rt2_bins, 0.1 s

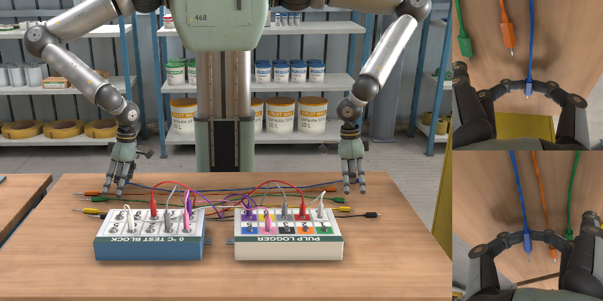R 258 -310 20, 8 -11 -99, 98 -19 10, 7, tips 0 -15 128, 23 92 138, 0 10 130, -23 91 139. L 252 413 22, 11 9 -99, -99 13 -9, 9, tips 0 16 128, 23 -97 134, 0 -11 130, -23 -98 134. Base. Camera 1563 67 671, -92 -3 -38, -3 100 -2

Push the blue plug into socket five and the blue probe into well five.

0 136 131 141 138 123 125 255 128 128 127 128 129 127 128 127 127 128 128 129 135 119 142 117 130 128 255 128 127 128 128 128 129 128 129 128 128 129 129 128 128 128
